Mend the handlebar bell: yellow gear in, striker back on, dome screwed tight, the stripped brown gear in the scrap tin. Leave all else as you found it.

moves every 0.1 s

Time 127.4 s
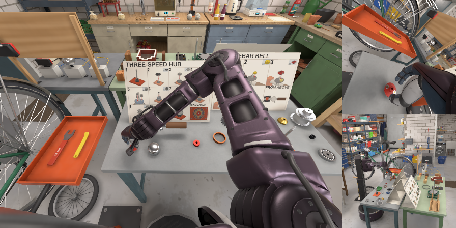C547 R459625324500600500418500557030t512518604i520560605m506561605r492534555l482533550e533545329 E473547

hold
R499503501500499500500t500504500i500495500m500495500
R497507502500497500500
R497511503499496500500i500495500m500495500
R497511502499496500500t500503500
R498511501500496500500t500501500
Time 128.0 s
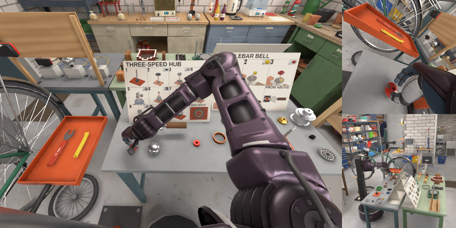C547 R458628325500600499415500553021t513522604i520555605m506555605r492534555l482533550e533548329 E473547

R499510500t501505499i500497499m500497499r500500499l500500499
R500507499t500501500i500499500m500499500r499500500l500499500
R500503499t500504499i500497499m500497499l500500499
Rt500499500i500501500m499500500r500500501l501500500
Rt500500501m500501500l501500500
Ri500502501
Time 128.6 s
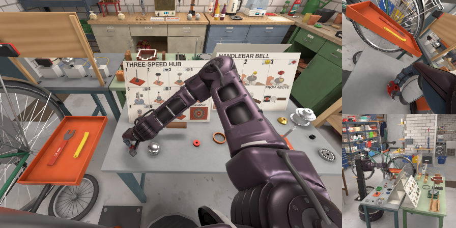C547 R458631325500600500414500551017t513524604i520554605m505553605r492534555l483533550e533550330 E473547

Rt500503501i500497501m500496501
Rt500505500
Rt500506500i500494500m500495500
Rt500506500i500493500m500494500
Rt500501500i500493500m500494500
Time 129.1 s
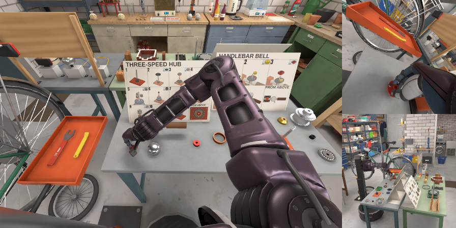C547 R458631325500600500414500551008t513528605i520549606m505548606r492534555l483533550e533550330 E473547

Rt500504499i500497499m500498499
Rt501510497i499496498m500498498r500500499l500500499
Rt502517494i498496497m500497497r500500497l500500498
Rt502517494i498494497m500495497
R499500499i498491497m499493497l500500498
